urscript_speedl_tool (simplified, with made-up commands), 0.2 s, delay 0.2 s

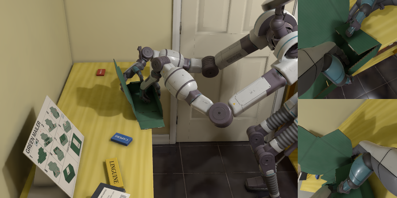R -112 1019 1839, 13 27 -95, -89 46 1, 108, tips 22 -6 153, 30 117 157, 6 129 154. L 13 1073 1759, 30 95 6, 96 -29 -2, 42, tips 21 -25 154, 29 -87 153, 6 -87 153. Base. Camera 1902, -1 52 85, 100 1 0

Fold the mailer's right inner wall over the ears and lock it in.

right: speedl(in_tool([0.000, 0.000, 0.000, 0.00, 0.00, 0.00]), a=5)
right: rq_move(25)
right: set_thumb([0.000, 0.000, 0.000])
right: set_index([-0.001, 0.007, 0.002])
right: set_middle([0.000, 0.000, 0.000])
left: speedl(in_tool([0.000, 0.000, 0.000, 0.00, 0.00, 0.00]), a=5)
left: rq_move(161)
left: set_thumb([0.000, 0.000, 0.000])
left: set_index([0.000, 0.000, 0.000])
left: set_middle([0.000, 0.000, 0.000])
set_base([0.000, 0.000, 0.00])
